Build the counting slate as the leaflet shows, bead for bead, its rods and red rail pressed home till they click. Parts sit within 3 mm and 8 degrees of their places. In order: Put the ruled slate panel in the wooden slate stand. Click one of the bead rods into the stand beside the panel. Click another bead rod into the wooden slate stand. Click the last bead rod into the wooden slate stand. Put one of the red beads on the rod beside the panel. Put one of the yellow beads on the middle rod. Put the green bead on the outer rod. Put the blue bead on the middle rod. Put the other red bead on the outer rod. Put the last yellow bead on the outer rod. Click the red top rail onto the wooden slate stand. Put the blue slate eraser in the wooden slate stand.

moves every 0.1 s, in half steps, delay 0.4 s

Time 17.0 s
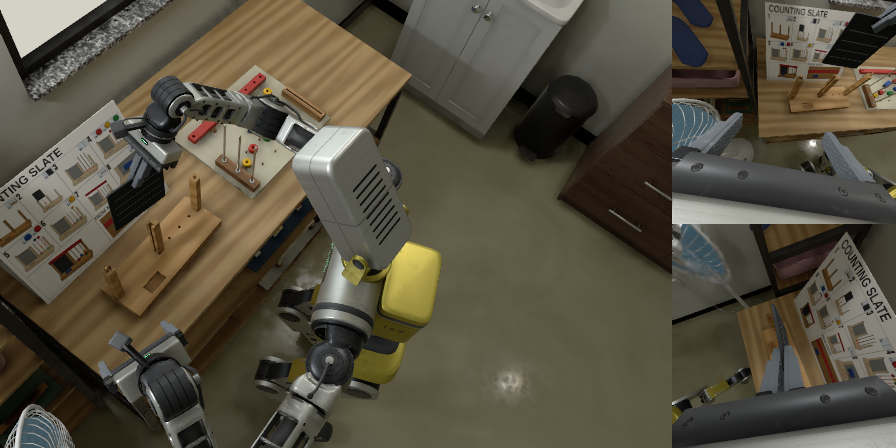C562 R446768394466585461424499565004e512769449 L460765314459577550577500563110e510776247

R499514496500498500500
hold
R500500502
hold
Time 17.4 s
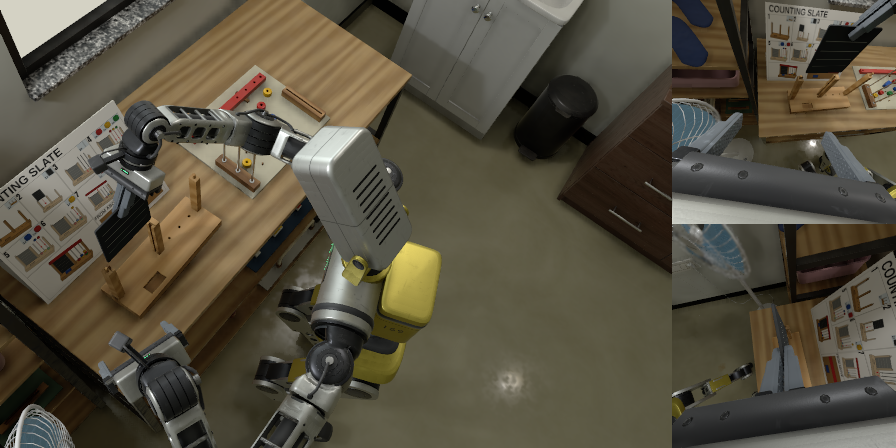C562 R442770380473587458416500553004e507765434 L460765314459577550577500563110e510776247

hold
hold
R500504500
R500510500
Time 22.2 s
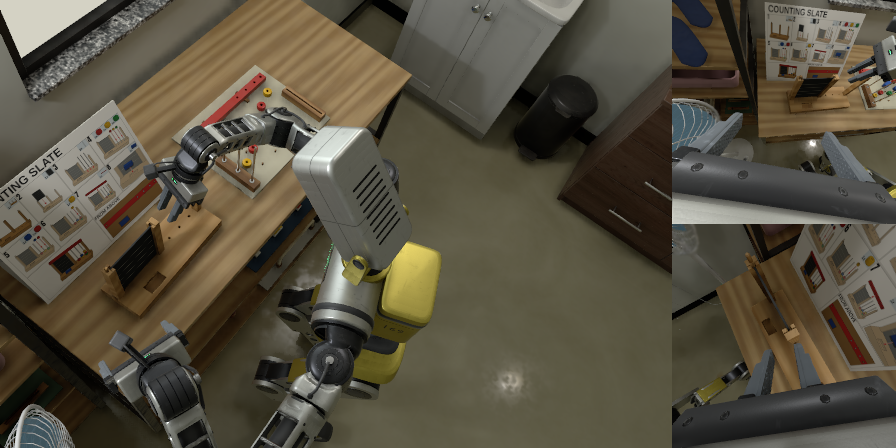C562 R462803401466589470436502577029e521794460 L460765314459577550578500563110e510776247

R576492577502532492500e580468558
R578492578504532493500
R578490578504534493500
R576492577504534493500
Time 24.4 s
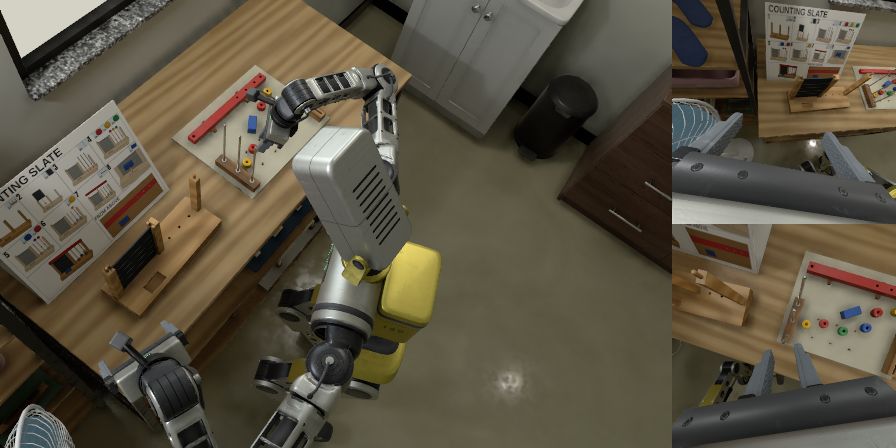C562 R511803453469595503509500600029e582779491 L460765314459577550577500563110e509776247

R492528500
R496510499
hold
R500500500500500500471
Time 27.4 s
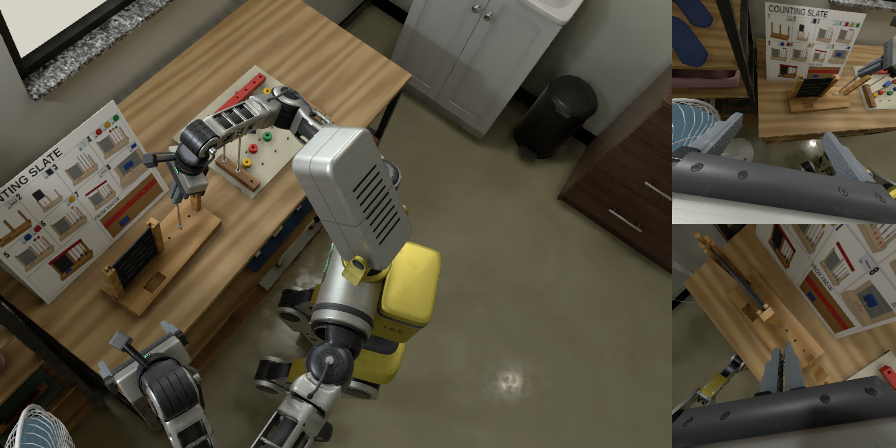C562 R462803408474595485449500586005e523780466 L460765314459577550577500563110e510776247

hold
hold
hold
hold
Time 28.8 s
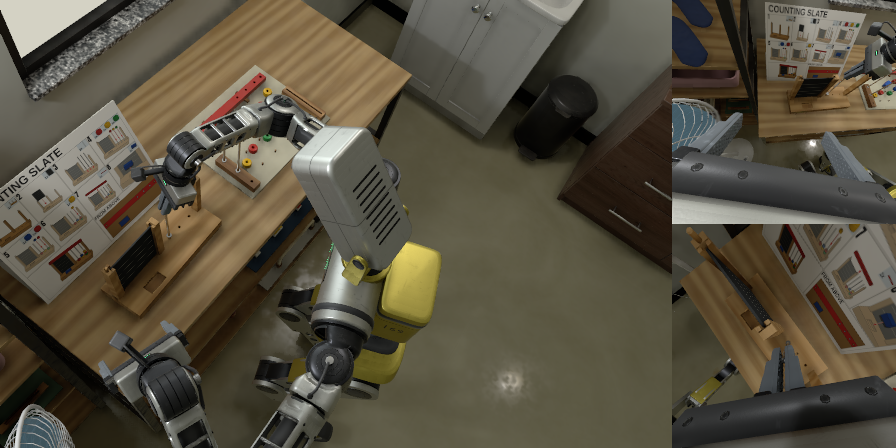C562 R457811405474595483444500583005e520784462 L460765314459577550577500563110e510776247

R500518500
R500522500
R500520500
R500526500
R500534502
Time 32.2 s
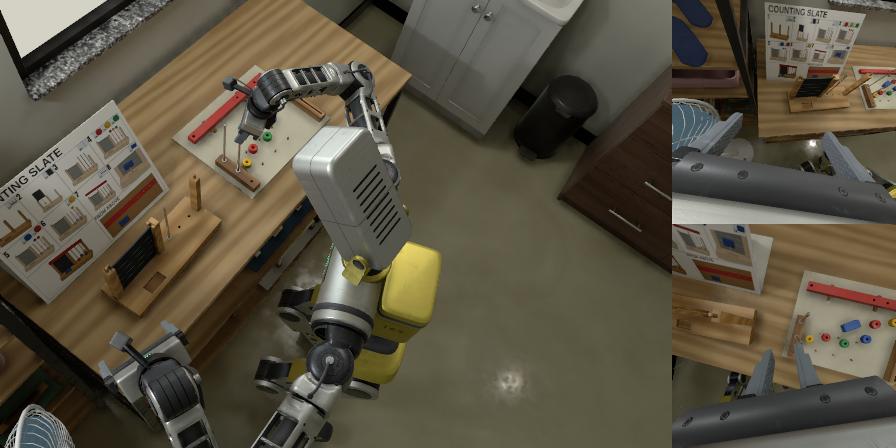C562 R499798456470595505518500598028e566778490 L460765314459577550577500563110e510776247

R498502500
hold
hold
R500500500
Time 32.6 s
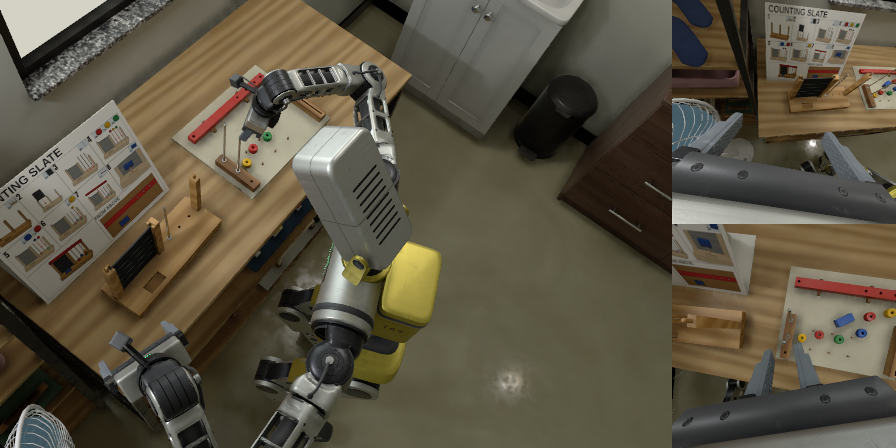C562 R500803460470595507523500597028e574779491 L460765314459577550577500563110e510776247

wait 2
R493526503
R487550503
R485556505
R487546503
R491528502
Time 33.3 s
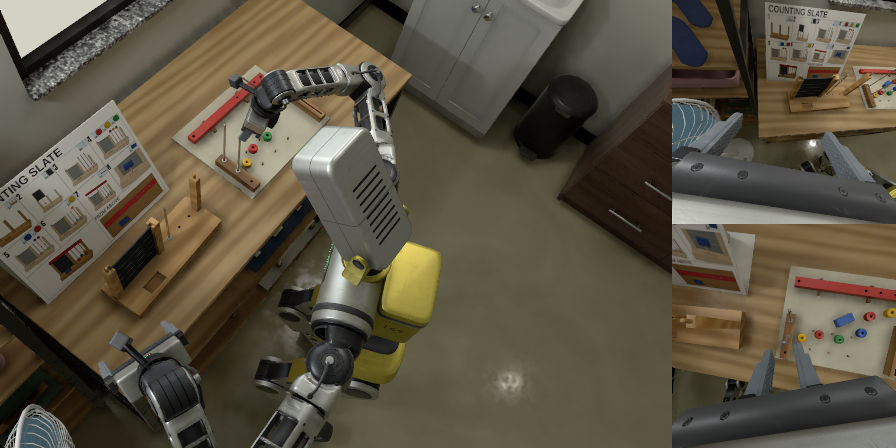C562 R500803460470595507523500597028e573779491 L460765314459577550577500563110e510776247

hold
hold
R500500500500500502472
hold
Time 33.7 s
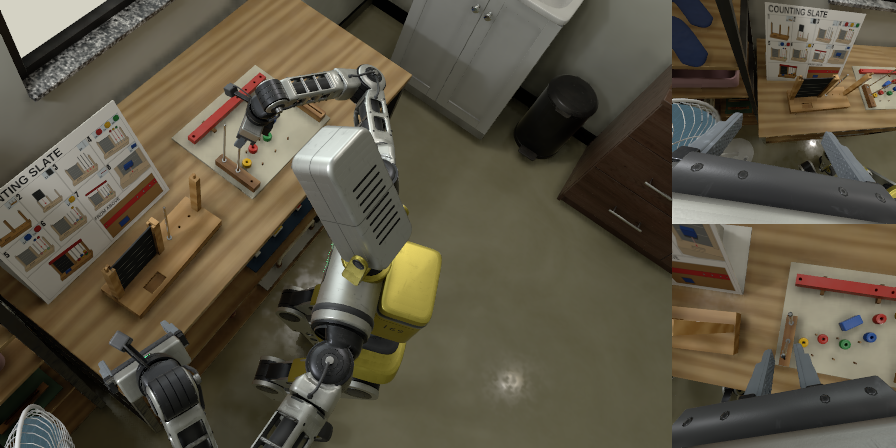C562 R497814461471595507523500597028e574781491 L460765314459577550577500563110e510776247

R500500500500500500500
hold
hold
hold
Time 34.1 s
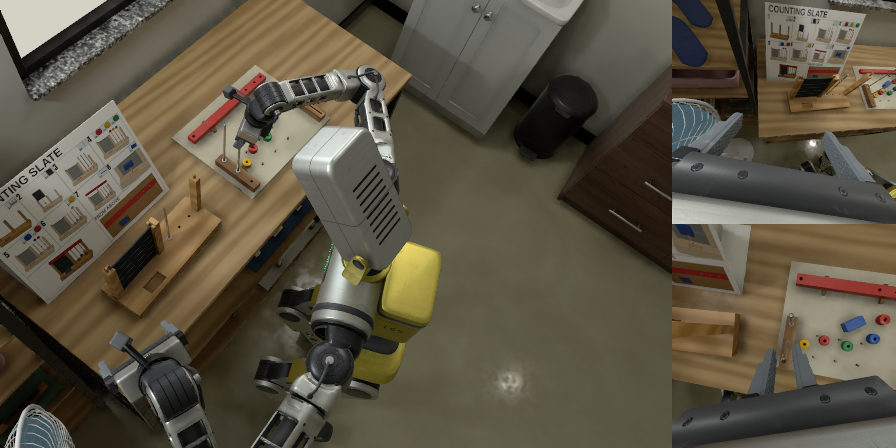C562 R497815461470595507523500597008e574782491 L460765314459577550577500563110e510776247

R500466500
R499436496
R498434473500492500500
R495452446500484500500
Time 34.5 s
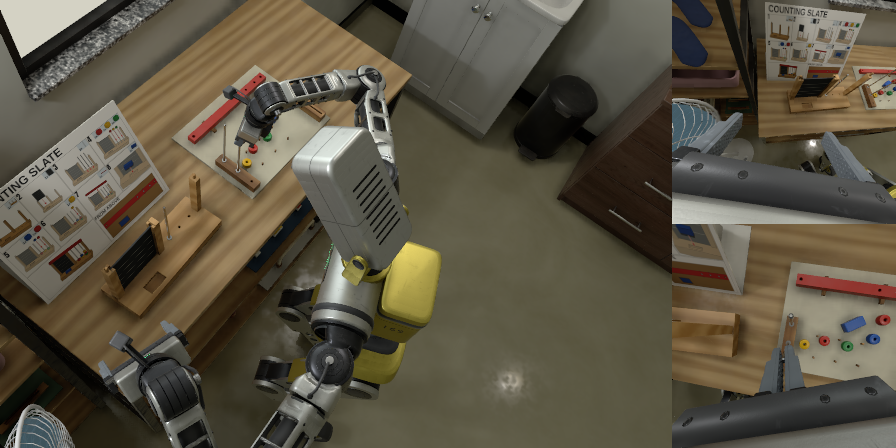C562 R497815461470595507523500597005e574782491 L460765314459577550577500563110e510776247

R490474420500476500500
R488492403500472500500e433496486
R482502400500470500500e425498478
R473502402500468500500
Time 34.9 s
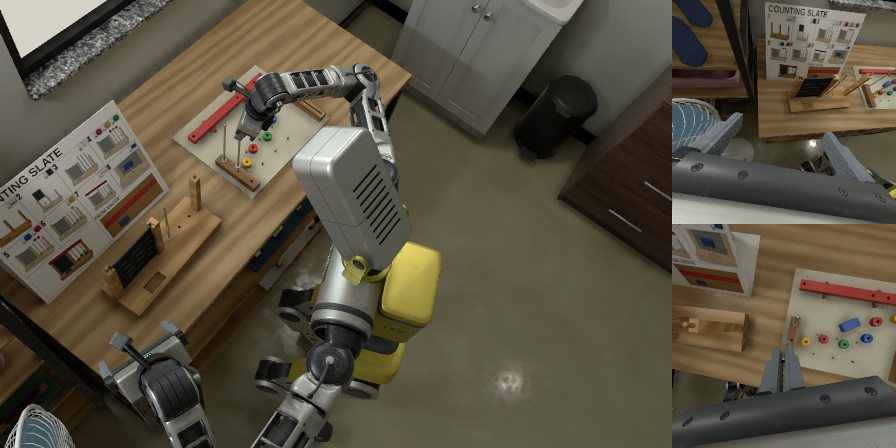C562 R497804457470595506519500598005e570780491 L460765314459577550577500563110e510776247

R457504411500468500500
R441502420500466500500
R426502433498466500500
R415502447500468502500
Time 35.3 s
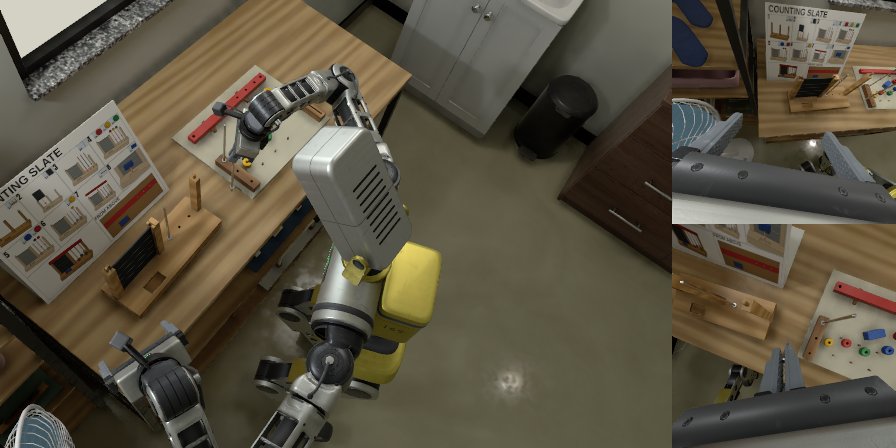C562 R493802437469595500499500600005e556780487 L460765314459577550577500563110e510776247

R411502457500470502500
R414502464500472502500
R432514473500480502500
R454526484500486502500
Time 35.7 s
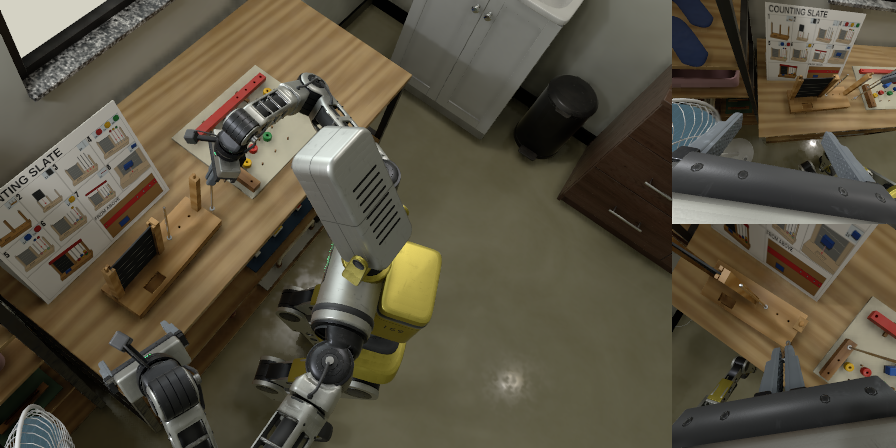C562 R480803421471595492475500597005e538781479 L460765314459577550577500563110e510776247

R479526494
R492516498
R500508500
hold
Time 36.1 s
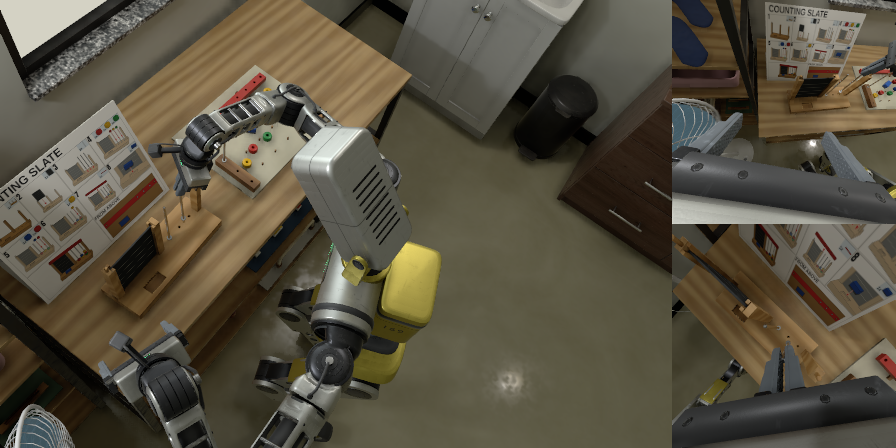C562 R464805414472595487458500591005e526781469 L460765314459577550577500563110e510776247

hold
hold
hold
R500502500
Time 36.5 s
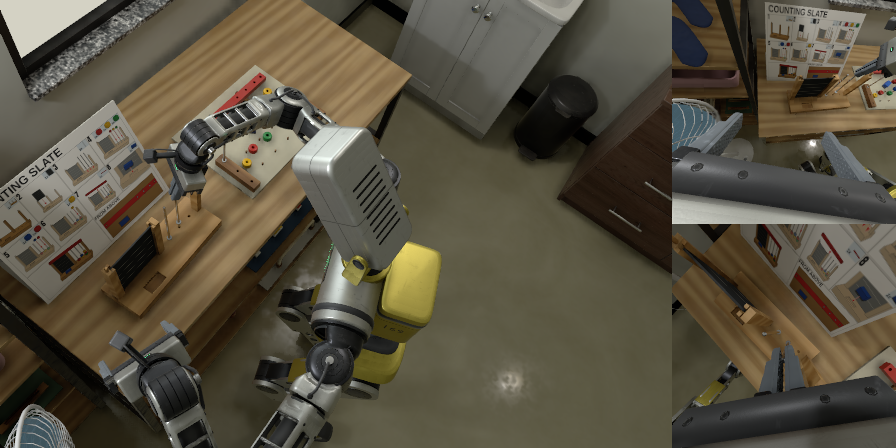C562 R463808414472595487456500590005e525783468 L460765314459577550577500563110e510776247

R500506502
R500512500
R500514500
R500516500
R500516500
R500512500
hold
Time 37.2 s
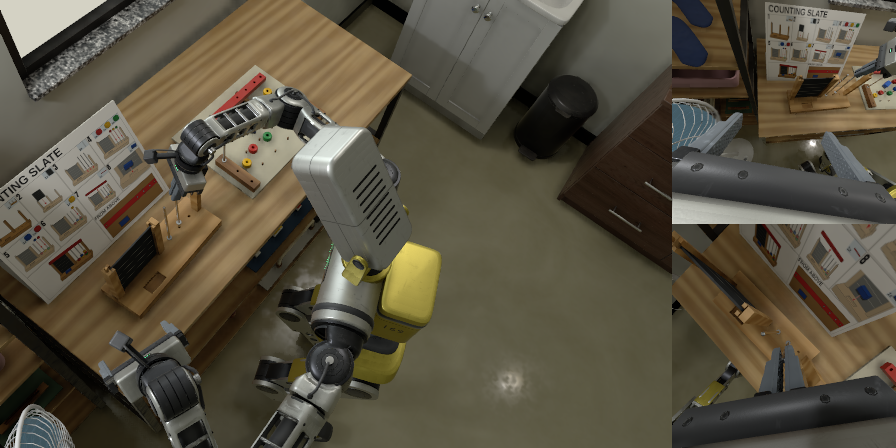C562 R462809414472595486456500590005e526784468 L460765314459577550577500563110e510776247

hold
hold
R500508500
R500516500
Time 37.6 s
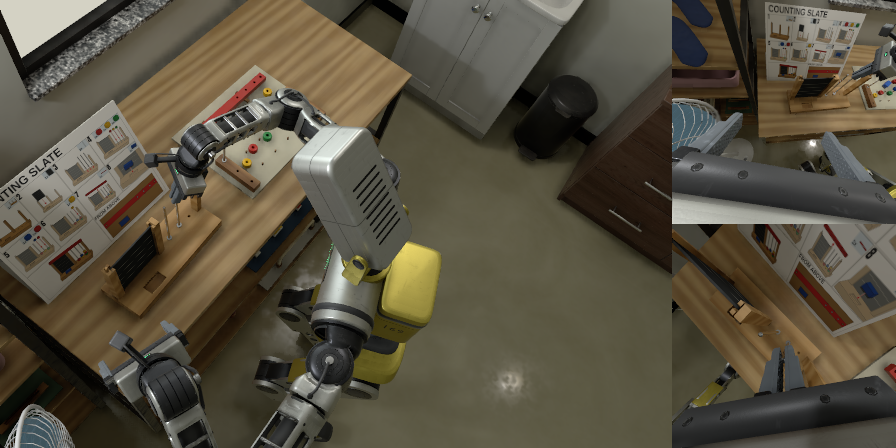C562 R462812414472595487456500590005e526785468 L460765314459577550577500563110e510776247

R502522500
R502522500
R500526500
R500534502
R500536502
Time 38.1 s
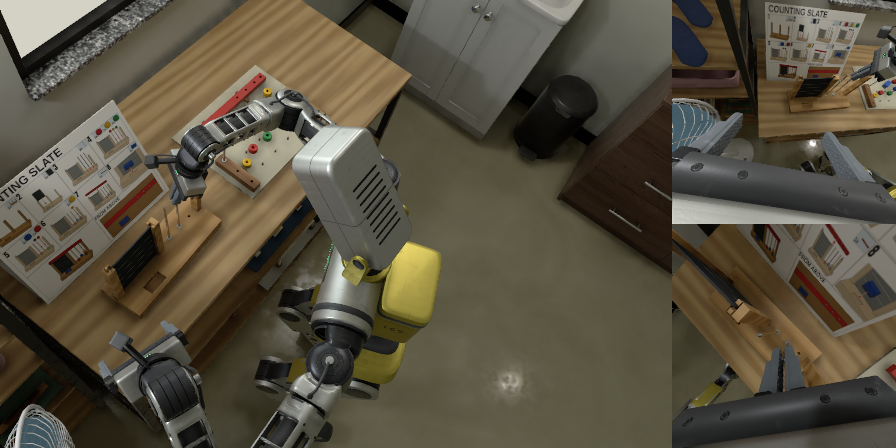C562 R462814414472595486456500590005e526786469 L460765314459577550577500563110e510776247

hold
hold
R502516500
R502502500501500494515
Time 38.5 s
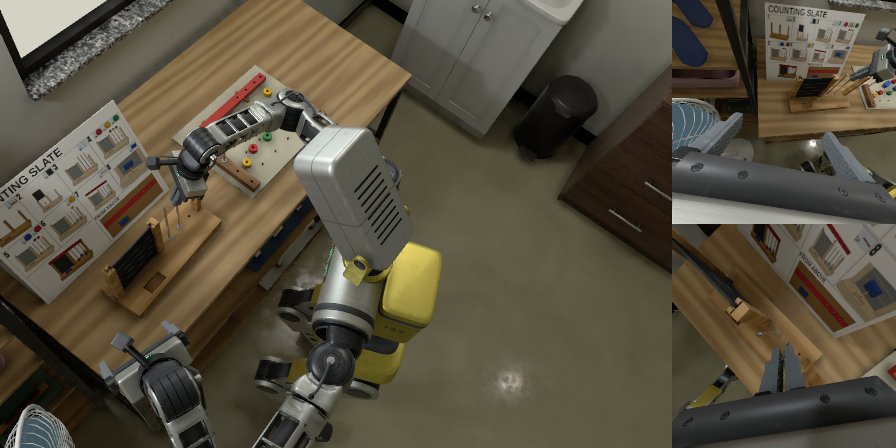C562 R462815414471595486456499590005e527787469 L460765314459577550577500563110e510776247

R502500500
R502498500
hold
hold
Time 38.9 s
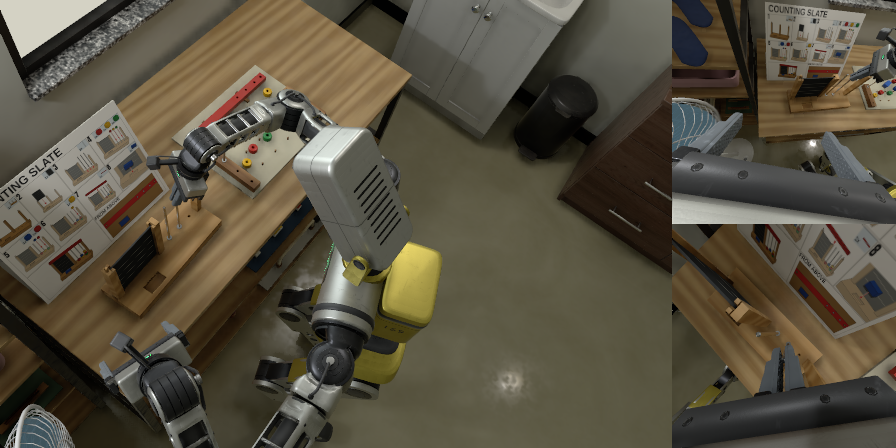C562 R462815414471595486456500590005e527787469 L460765314459577550577500563110e510776246

hold
R500466500
R503434505500502500508
R515428526500510500500
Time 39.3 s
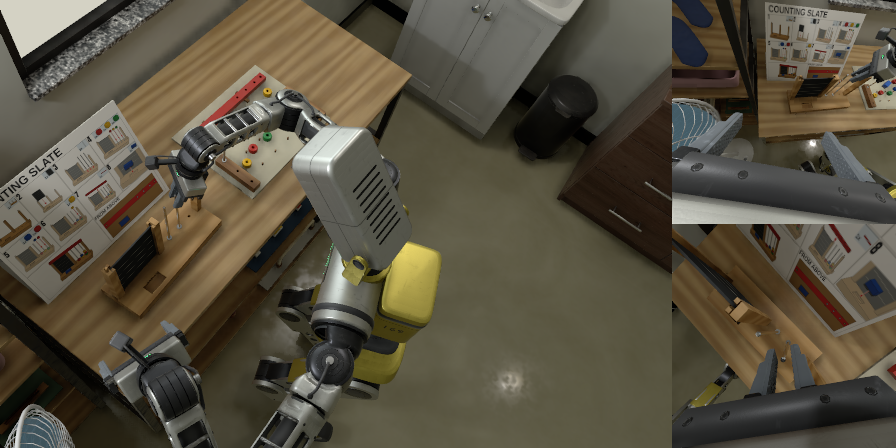C562 R463815414472595486456500590020e526787469 L460765314459577550577500563110e510776247

R530448553500520500500
R542470580500530500500
R550486594500536500500
R555492599500538500500
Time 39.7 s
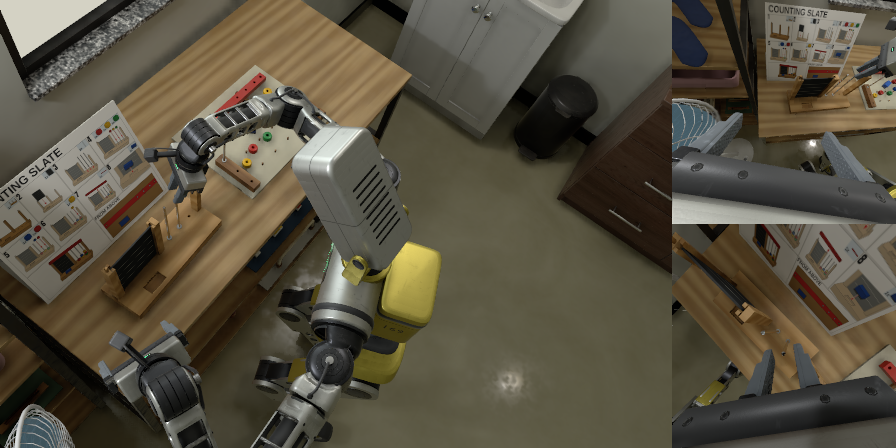C562 R463806415472595487457500591028e526783468 L460765314459577550577500563110e510776247

R555494599500536500500
R555494597500536500500
R555496597500538498500
R555494599500538498500
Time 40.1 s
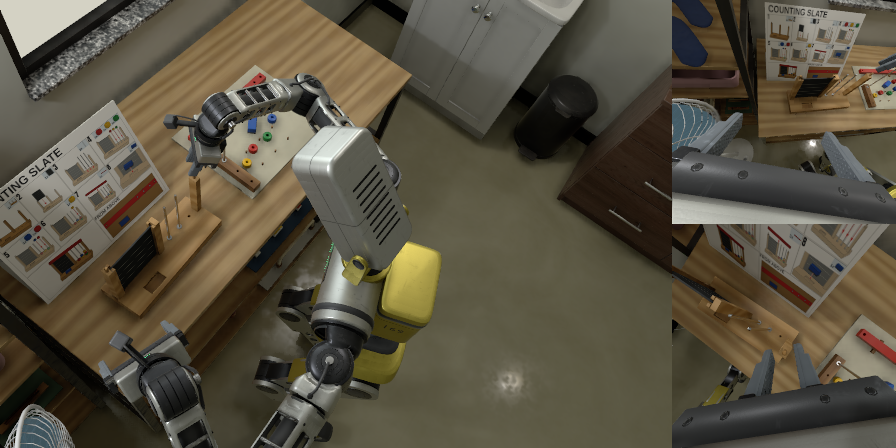C562 R472800432470595493479500598028e535780477 L460765314459577550577500563110e510776247

R552496595500536498500
R536512573500528500500
R516528548500518500500
R503528525
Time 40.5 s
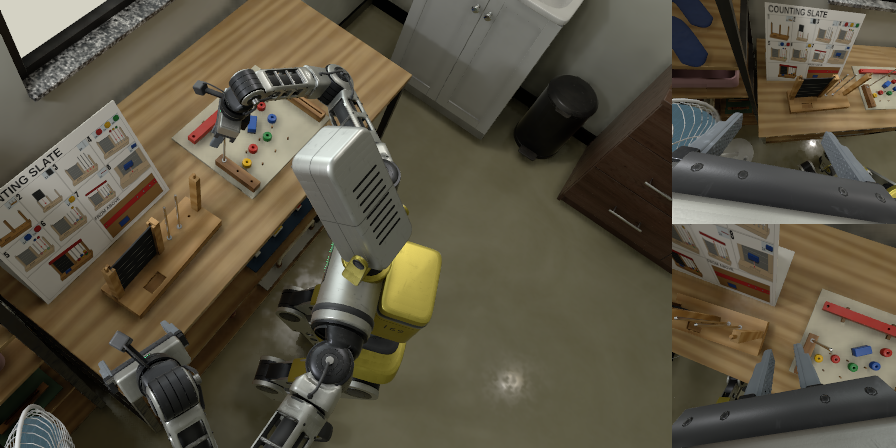C562 R484799453469595502506500600028e553780486 L460765314459577550577500563110e510776247

R498518510
R498508502
hold
hold
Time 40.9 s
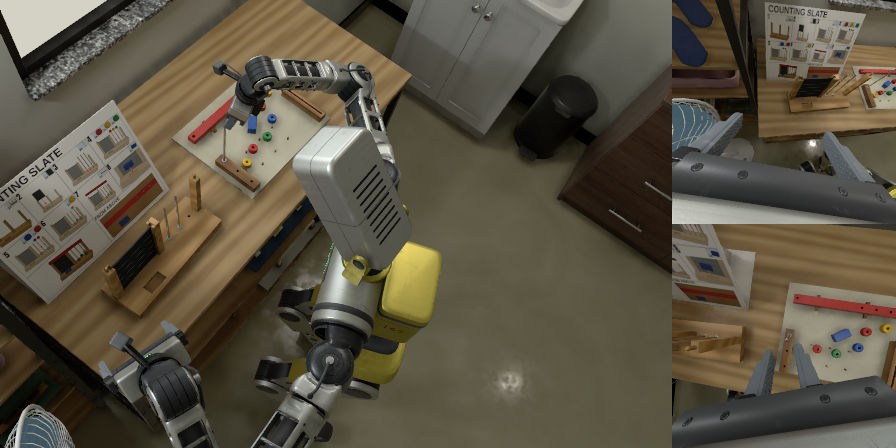C562 R491802467470595507524501597028e566780490 L460765314459577550577500563110e510776247

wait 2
R494524501500502500500
R485550503
R483558505
R487548505502500500500
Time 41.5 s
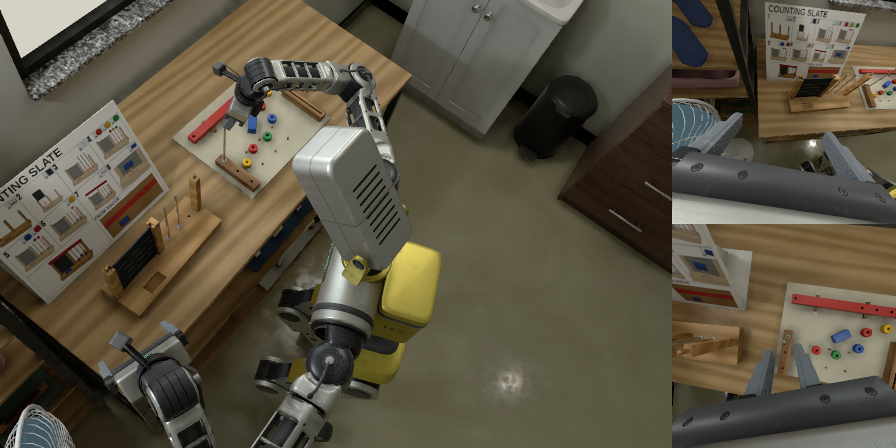C562 R490803467470595507524500597028e567780490 L460765314459577550577500563110e510776247

R493528503
hold
hold
R500498500500500500472
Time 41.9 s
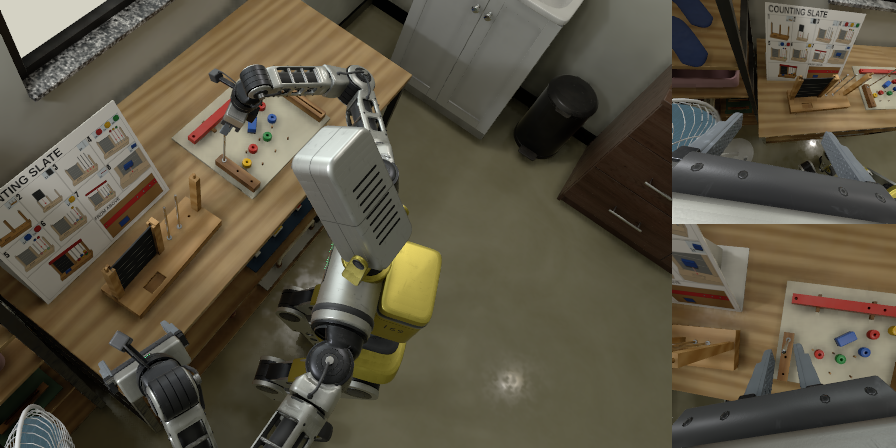C562 R488811468470595507525500597028e567782490 L460765314459577550577500563110e510776247

hold
hold
hold
hold
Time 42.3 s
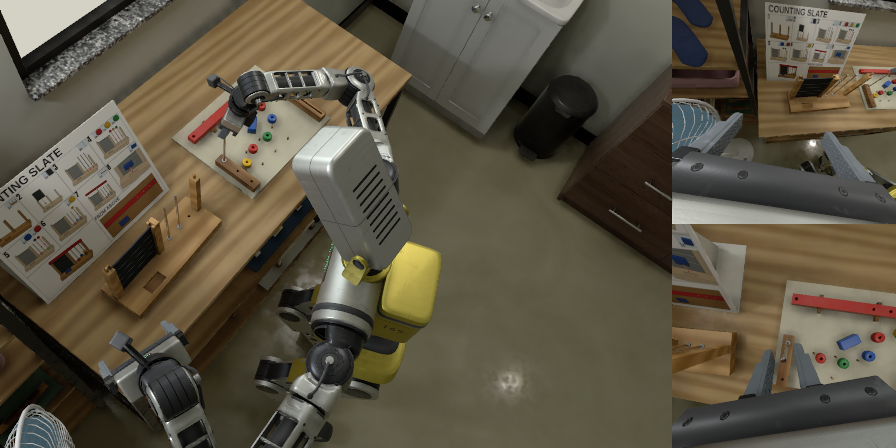C562 R487815468470595508525500597028e567783490 L460765314459577550577500563110e510776247

hold
R500468500
R496438497500498500500
R482434486500490500500
R469452473500478500500e453484490
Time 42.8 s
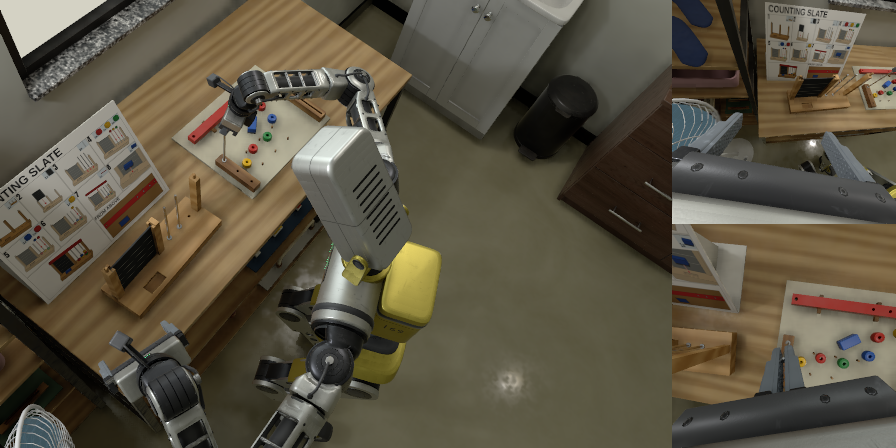C562 R487815468470595508525500597005e567783490 L460765314459577550577500563110e510776247

R455476460500470500500
R448492454500466500500
R445502452500462500500
R445502452500462502500
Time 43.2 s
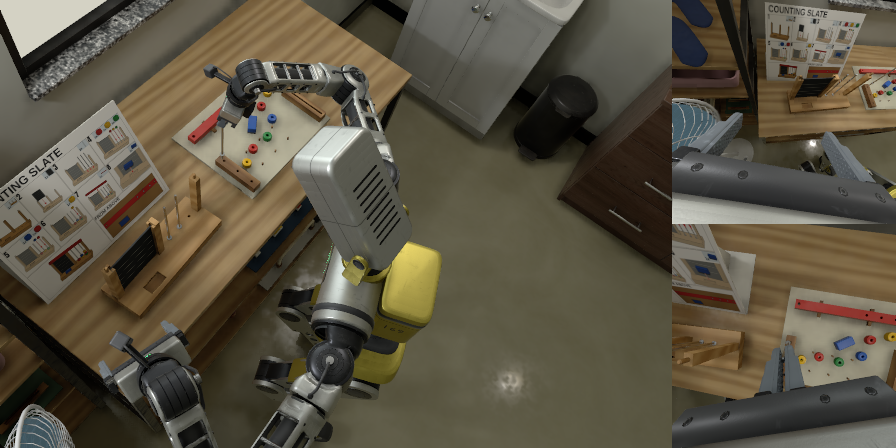C562 R485804466470595507520500598005e563781489 L460765314459577550577500563110e510776247

R447502450500462502500
R447500450500464500500
R451500451500464500500
R457502450500462500500
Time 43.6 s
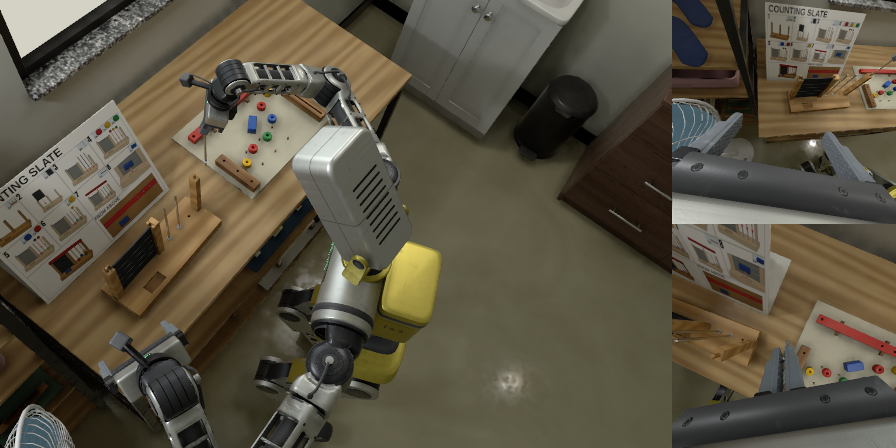C562 R474802457470595499494500600005e551781486 L460765314459577550577500563110e510776247

R470502449500462502500
R485500446500464502500
R502500443500464500500
R517500440500462500500
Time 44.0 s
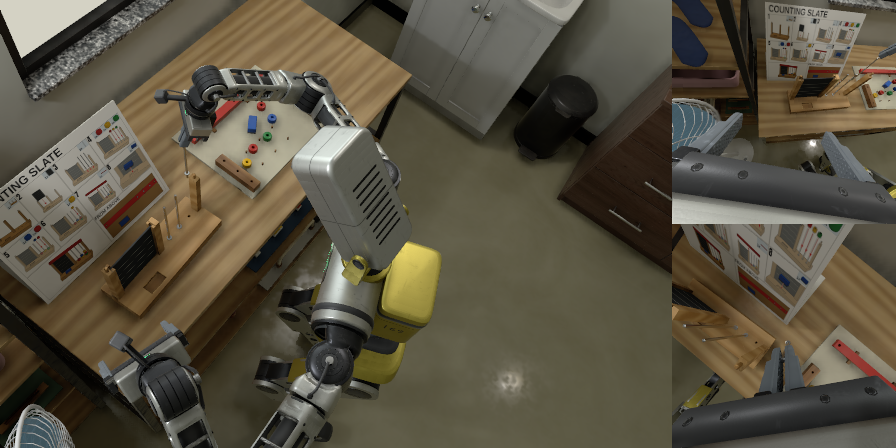C562 R463802446471595490467500594005e539781480 L460765314459577550577500563110e510776247

R529502441500462500500
R535504440500464500500
R531514451498472500500
R521524468498482500500
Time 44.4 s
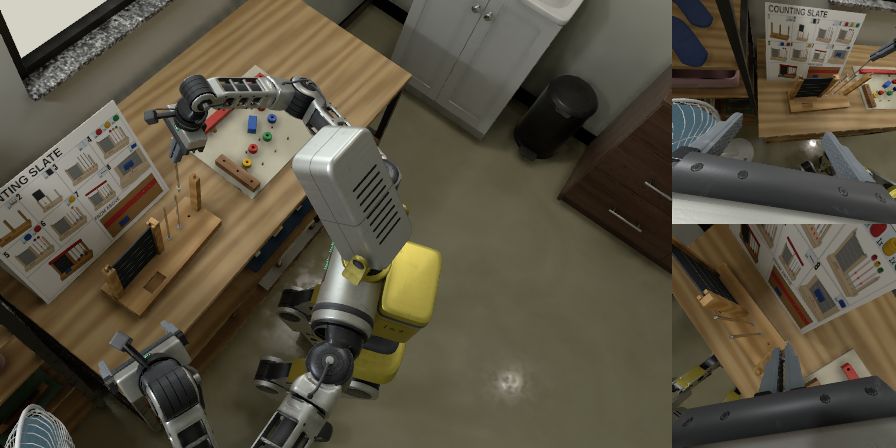C562 R461803434475595483443499582005e533781475 L460765314459577550577500563110e510776247

R511524486500490500500
R503518496
R500508500
hold
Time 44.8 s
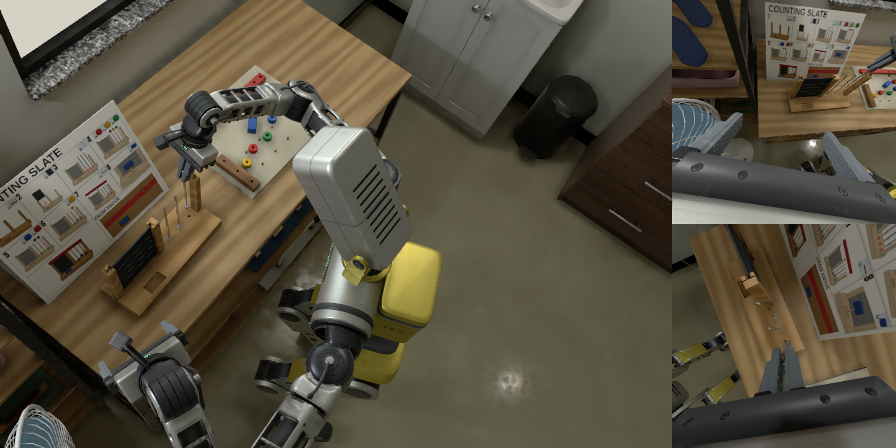C562 R467805423479595477425500566005e532783474 L460765314459577550577500563110e510776247

hold
hold
hold
R500504500
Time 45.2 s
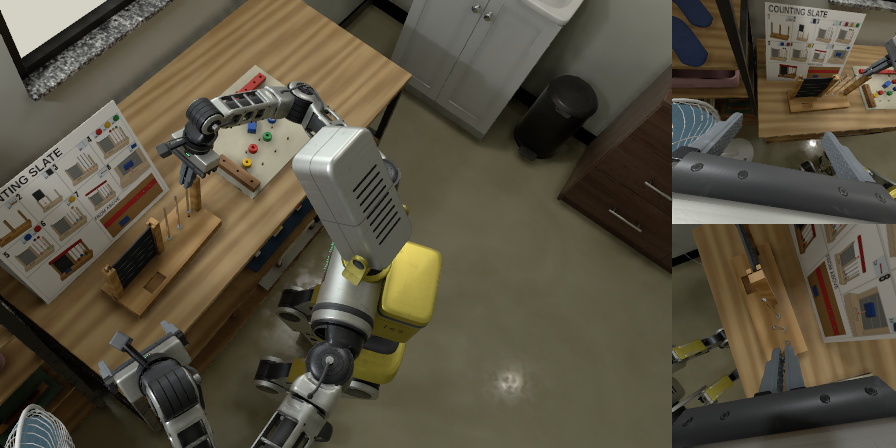C562 R468808422480595477423499564005e532785474 L460765314459577550577500563110e510776247

R500508500
R502512500
R500514500
R500516500
R500516500
R500510500
R500504500
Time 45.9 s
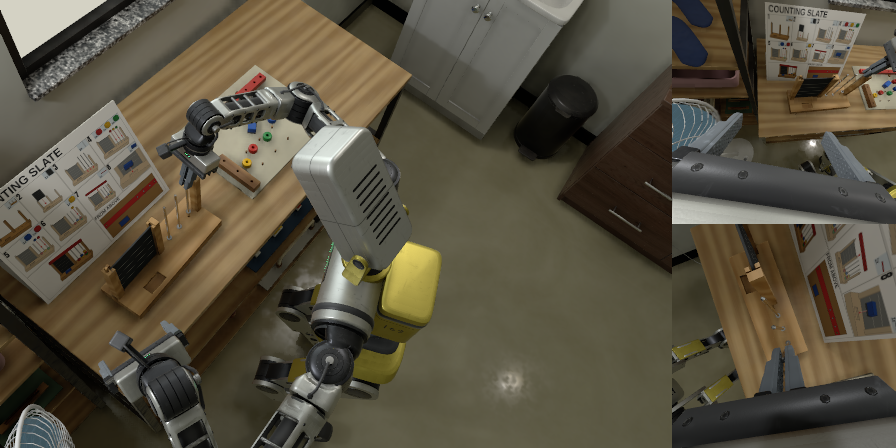C562 R468809422480595477423499564005e533785474 L460765314459577550577500563110e510776247

hold
hold
R500508500
R500516500
